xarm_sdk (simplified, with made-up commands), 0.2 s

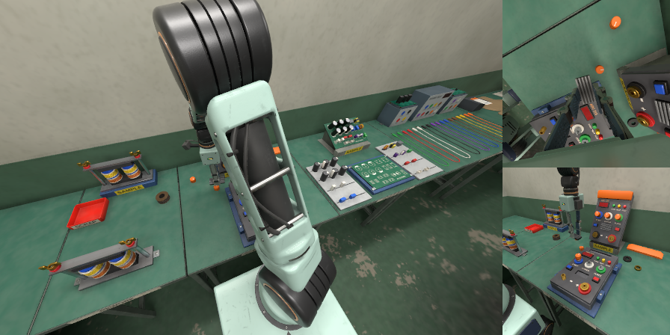R 475 68 143, 0 0 -100, 98 -21 0, 31. Base. Camera -6 105 681, 64 -26 -72, -37 -93 0
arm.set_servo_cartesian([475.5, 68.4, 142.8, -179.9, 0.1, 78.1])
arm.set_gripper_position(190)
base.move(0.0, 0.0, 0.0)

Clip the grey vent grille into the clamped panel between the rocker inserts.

arm.set_servo_cartesian([434.0, 37.8, 153.8, -179.4, 0.0, 80.1])
arm.set_gripper_position(101)
base.move(-0.2, 0.1, 0.0)
